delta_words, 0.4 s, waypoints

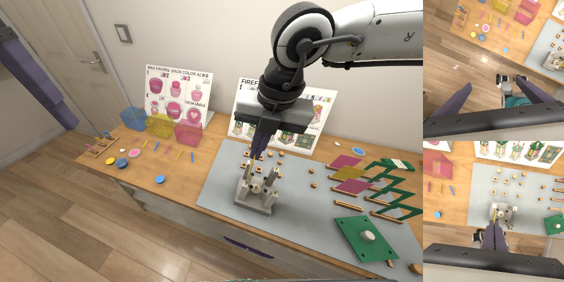R 118 294 240, 3 100 7, 94 0 -34, 1. L -300 140 169, 0 100 0, 98 0 22, 128. Base. Camera 543, 0 72 70, 100 0 0

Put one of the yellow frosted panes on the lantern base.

R down 7 close 1 L tipaway 0 B500500500
